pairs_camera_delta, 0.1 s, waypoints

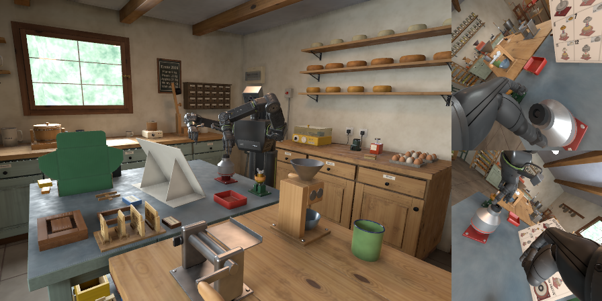R -190 -46 1651, 5 100 -5, 24 -6 -97, 0, tips 18 37 67, 15 40 104, 5 37 62, -8 34 56, -19 32 50. L 4 1 1519, -4 98 21, -28 -21 94, 81, tips 12 10 103, 20 -87 105, 5 -90 105, -8 -34 55, -18 -33 50. Base. Camera 491, 2 -98 -20

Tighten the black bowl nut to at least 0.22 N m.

R: position x=+1 y=+0 z=-1 rotation rx=+0.3 ry=+0.1 rz=+0.2 thumb thumb_x=+0 thumb_y=+0 thumb_z=+1 index index_x=-1 index_y=+0 index_z=+0 middle middle_x=+0 middle_y=+0 middle_z=+0 ring ring_x=+0 ring_y=+0 ring_z=+0 little little_x=+0 little_y=+0 little_z=+0 | L: position x=+0 y=+5 z=+2 rotation rx=-0.5 ry=-2.2 rz=-1.8 thumb thumb_x=+0 thumb_y=+0 thumb_z=+0 index index_x=-1 index_y=-1 index_z=+0 middle middle_x=+0 middle_y=+0 middle_z=+0 ring ring_x=+0 ring_y=+0 ring_z=+0 little little_x=+1 little_y=+0 little_z=-1 | base forward=+0 left=+1 turn_left=+0.0
